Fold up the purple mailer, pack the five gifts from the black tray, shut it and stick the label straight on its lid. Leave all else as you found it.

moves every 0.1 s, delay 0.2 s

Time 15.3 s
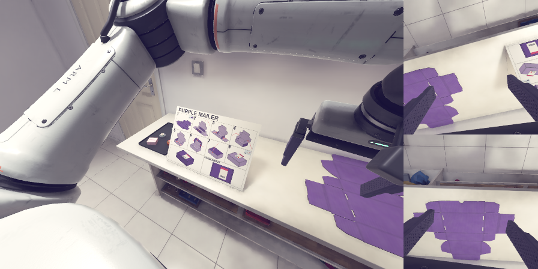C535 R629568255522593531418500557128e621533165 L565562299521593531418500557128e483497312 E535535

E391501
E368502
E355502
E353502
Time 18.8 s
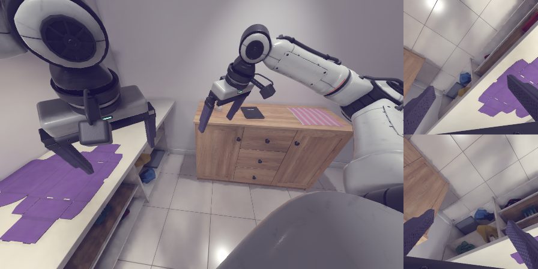C536 R513568358477593530421500438128e597533324 L452561311477593529422500438128e416497236 E462536

B499500422
B499500425
B499501429
B499501433
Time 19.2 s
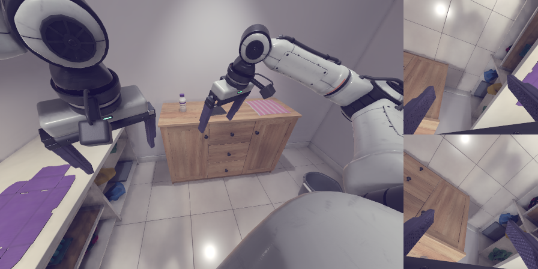C536 R513568358477593530421500438128e597533324 L452561311477593529422500438128e416497236 E462536

B499500437
B499500442
B500500447
B500500453
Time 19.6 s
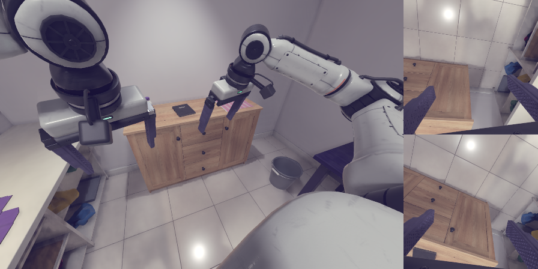C536 R513568358477593530421500438128e597533324 L452561311477593530422500438128e416497236 E462536

R499500500 B499500460
B499500467
B500500473
R499500500 L499500500 B500500480
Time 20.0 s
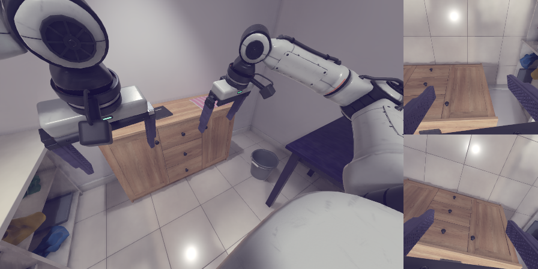C536 R513568358477593530421500438128e597533324 L452561311477593529422500438128e416497236 E462536

B500500488
R499500500 L499500499
R499500500 B505500503
B514500508
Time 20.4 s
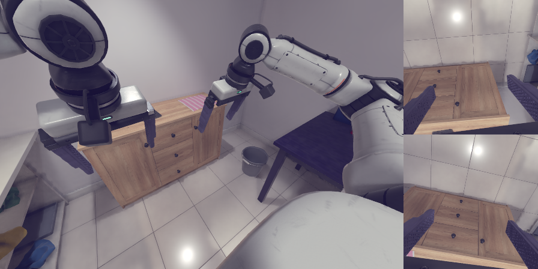C536 R513568358477593530421500438128e597533324 L452561311477593530422500438128e416497236 E462536

B524500513
B532500519
B541501524
R499500500 L499501500 B548501528
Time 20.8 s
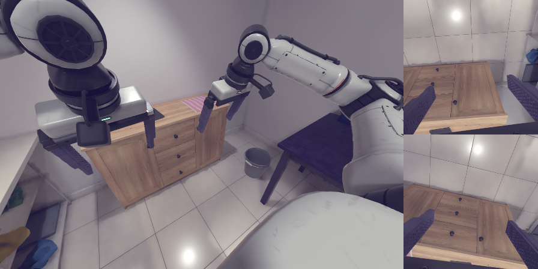C536 R512568359477593530421500438128e596533324 L452561310477593530421500438128e415497236 E462536

B554502531
B559502534
R499500500 L499500500 B563502537
B566502538
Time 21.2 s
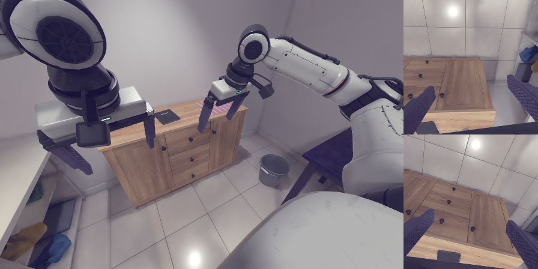C536 R512568358477593530421500438128e596532324 L452562310477593530421500438128e415497236 E462536

B566503539
B566503539
B564502537
B561502535
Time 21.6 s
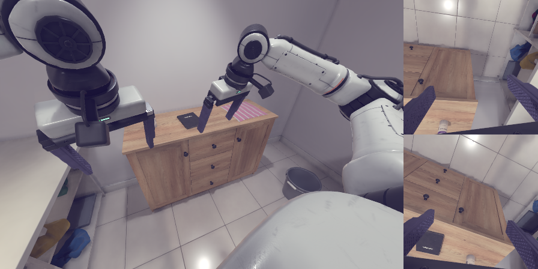C536 R512568358477593529421500438128e596532324 L451562310477593530421500438128e415497236 E462536

B556502533
B550501530
B543501525
B535501521
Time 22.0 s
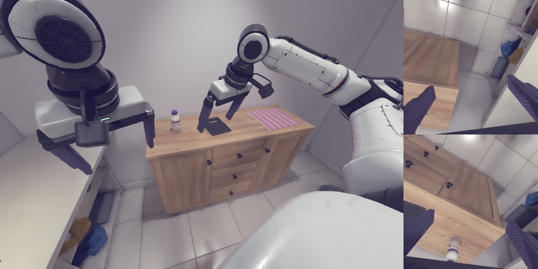C536 R512568358477593529421500438128e596532324 L451562310477593530421500438128e415497236 E462536

B527500516
R502499499 L501499499 B518500510
B508500505
L502499499 B501500505
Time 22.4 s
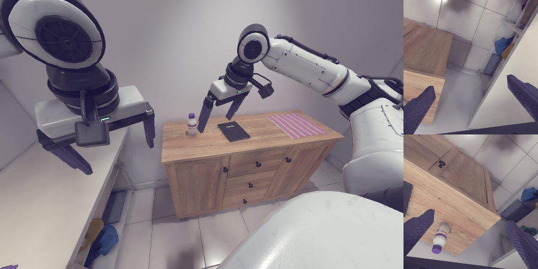C536 R512568358477593529421500438128e597532324 L452562310477593530421500438128e416497236 E462536

B499500511
B499500522
R498501501 B499500533
R498500500 B499500543
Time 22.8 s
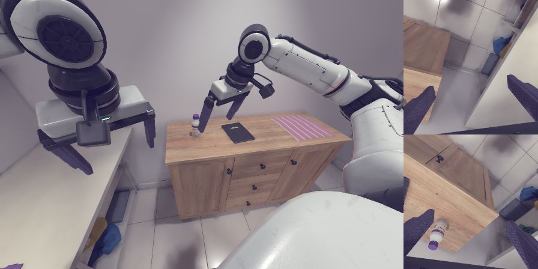C536 R513568359477593530421500438128e596533324 L452561310477593530421500438128e415497236 E462536

L499500499 B498500551
R499500500 B498500558
R499500500 B497500564
R499500500500499500500 B497499570
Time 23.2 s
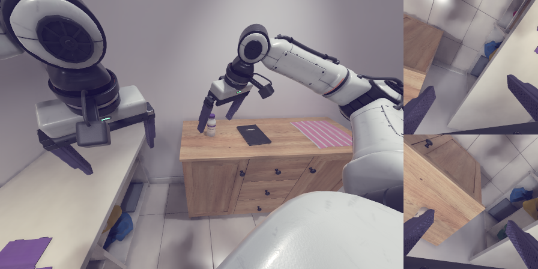C536 R512568358477593530421500438128e596532324 L452562310477593530421500438128e415497236 E462536

B497499574
B497500576
L499500500 B497500577
B497500577
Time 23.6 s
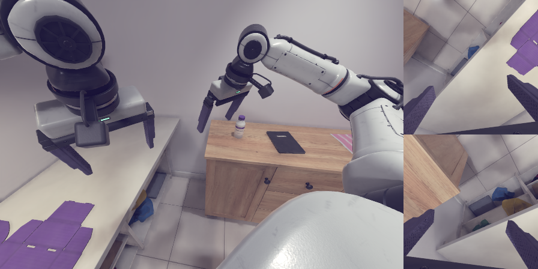C536 R512568359477593529422500438128e596532324 L451562310477593530421500438128e415497236 E462536

B497500575
B497500571
B497500565
B497500559
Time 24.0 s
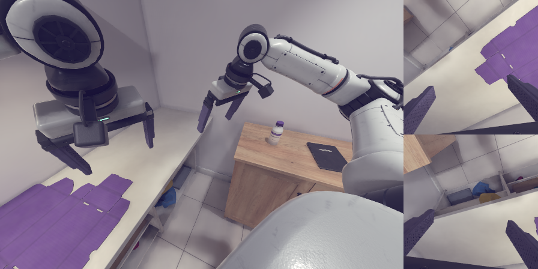C536 R512568359477593529422500438128e596532324 L451562310477593530421500438128e415497236 E462536

L501500500 B497500553
B498500545
R501500500 B499500535
B499500524
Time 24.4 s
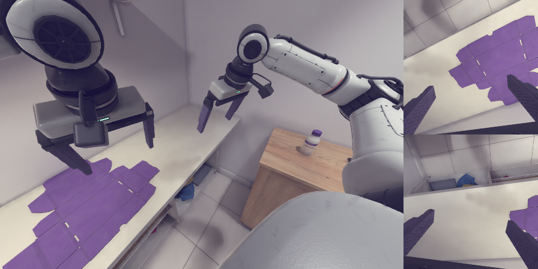C536 R512568359477593529422500438128e596532324 L451562310477593530421500438128e415497236 E462536

L501500501 B499500514
R502500500
R501500500500501500500 L501500500
hold
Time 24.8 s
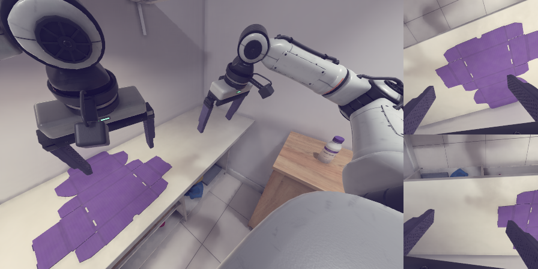C536 R512568359477593529422500438128e596532324 L452562310477593530421500438128e415497236 E462536

hold
hold
E510500
E534501
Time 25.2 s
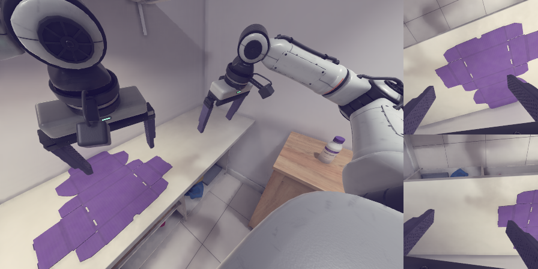C536 R512568359477593530421500438128e596532324 L452562310477593530421500438128e415497236 E462536

E567502
E599503
E624504
E639504
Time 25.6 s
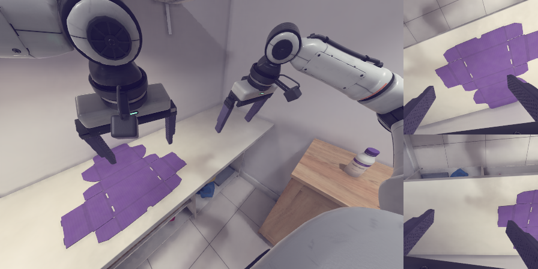C536 R535568354483593533412500453128e612532306 L467561318482593533412500453128e418497251 E472536

E641504
E631504
E609503
E577503
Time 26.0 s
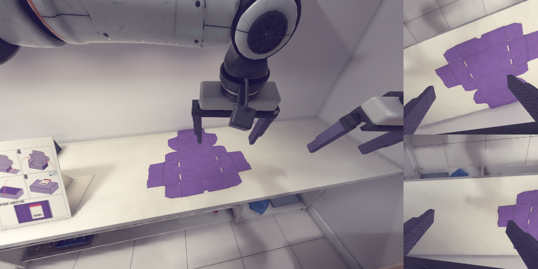C538 R600567313504593537401500511128e636532230 L523561321504593537401500511128e445497294 E507537

hold
hold
hold
hold
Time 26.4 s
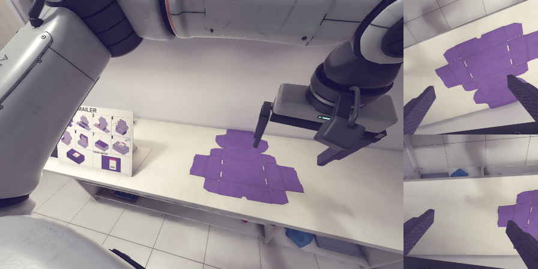C538 R622567276516593534410500543128e629532186 L552561309516593534409500542128e470496308 E525538

hold
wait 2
R496510524502498499487 L488511518500498500489
R493520548503496499475 L477521537500497500478
R491524558503496499500 L473525545500496500500
